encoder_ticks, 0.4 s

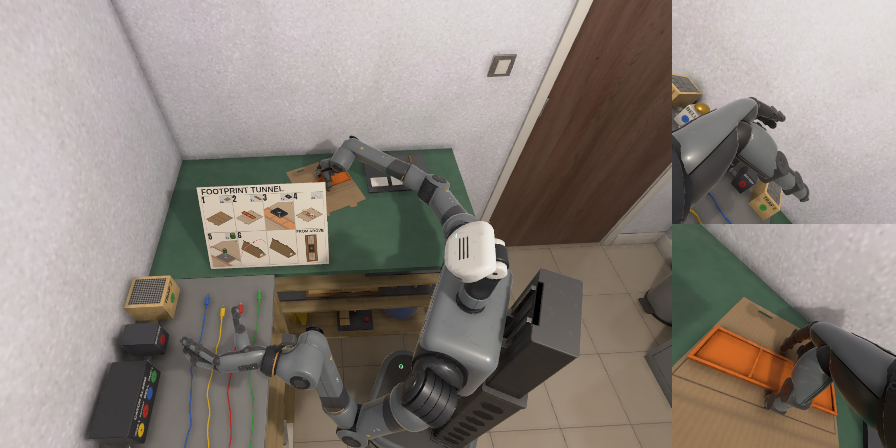R joints 38 64 -19 63 -135 67 -132, 675 -510 867, 9 9 -99, 67 -74 -1, 48, tips 16 3 123, 28 90 125, 6 44 75, -13 41 67. L joints 22 16 7 138 -6 -69 104, 559 304 1225, 90 -44 5, -43 -90 -5, 96, tips 17 13 122, 29 -106 123, 6 -107 125, -18 -107 121. Torso joints 570. Base. Camera 161 502 2026, 26 -56 -79, -92 -40 -2
2485,2777,1830,2766,510,2815,543,48,16,3,123,28,90,125,6,44,75,-13,41,67,2303,2227,2127,3623,1976,1258,3236,96,17,13,122,29,-106,123,6,-107,125,-18,-107,121,570,0,0,2048

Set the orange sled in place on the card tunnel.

2486,2777,1829,2765,509,2815,544,31,17,14,123,26,78,125,6,44,75,-13,41,67,2304,2227,2126,3622,1975,1258,3236,96,17,13,122,29,-106,124,6,-107,125,-18,-107,121,570,0,0,2048
